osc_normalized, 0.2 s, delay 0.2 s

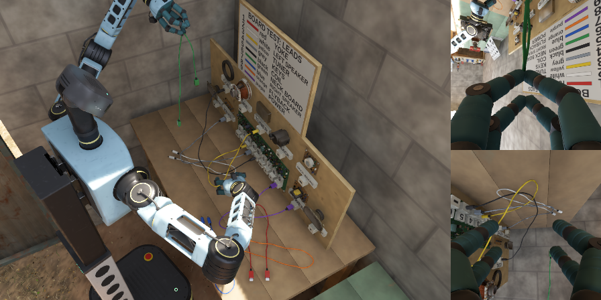R 422 -203 188, 32 70 -64, -91 42 0, 61, tips 19 -39 131, 19 38 131, -19 39 131, -19 -39 131. L 524 137 650, 22 -84 -50, 97 26 0, 0, tips 18 4 132, 19 -8 132, -19 -5 133, -19 5 133. Base. Camera -159 -811 1318, 45 49 -75, 73 -68 0

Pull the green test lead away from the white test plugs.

[0.000, 0.000, 0.000, 0.000, 0.000, 0.000, -0.10, 0.000, 0.000, 0.000, 0.000, 0.000, 0.000, 0.000, 0.000, 0.000, 0.000, 0.000, 0.000, 0.000, 0.000, 0.000, 0.000, 0.000, 0.000, 1.00, 0.000, 0.000, 0.000, 0.000, 0.000, 0.000, 0.000, 0.000, 0.000, 0.000, 0.000, 0.000, 0.000, 0.000, 0.000]
